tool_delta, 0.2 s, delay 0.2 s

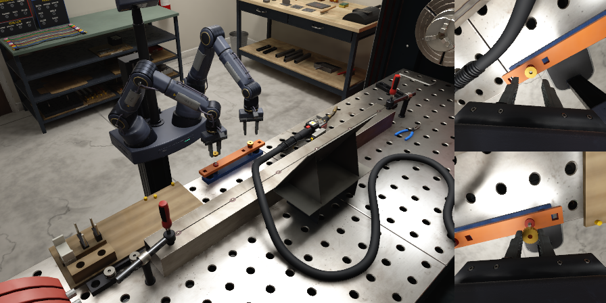R -80 1000 1358, 0 100 0, -86 0 -51, 28. L 91 984 1503, 0 100 0, -100 0 -8, 43. Base. Camera 1988, -1 59 81, 100 2 0

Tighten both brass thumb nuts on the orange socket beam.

R500500500500500500474 L503502515500500495500 B500500500
